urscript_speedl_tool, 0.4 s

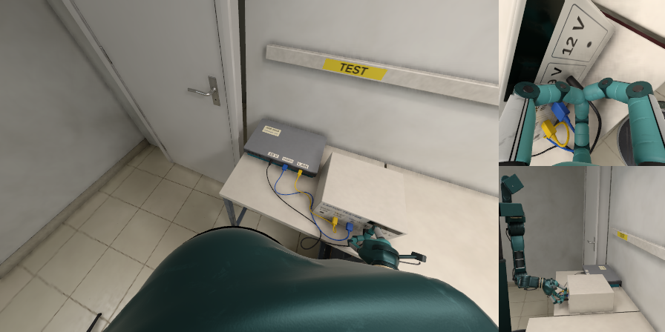R 409 627 134, 29 73 61, -31 68 -66, 1, tips 0 -5 133, 9 5 137, -9 5 137. Base. Head -17 55. Camera 1467, 0 82 58, 100 0 0

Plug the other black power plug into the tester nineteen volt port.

speedl(in_tool([-0.001, 0.004, -0.004, 0.00, 0.00, 0.00]), a=5)
rq_move(255)
set_thumb([0.000, -0.004, 0.003])
set_index([0.005, 0.002, 0.008])
set_middle([-0.004, 0.004, 0.005])
set_base([0.000, 0.000, -0.002])
set_head([0.00, 0.00])
